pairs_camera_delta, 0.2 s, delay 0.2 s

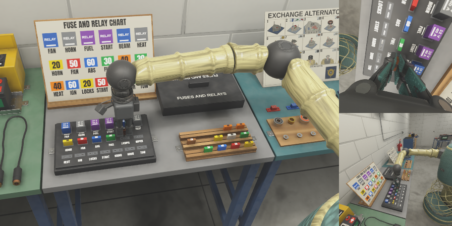R -149 55 1153, -6 70 71, -20 -71 68, 8. Base. Camera 1747, 6 -70 -71

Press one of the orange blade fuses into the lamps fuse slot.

position x=+1 y=+3 z=+4 rotation rx=+0.0 ry=+0.1 rz=-0.1 grip=-8 | base forward=+0 left=+0 turn_left=+0.0
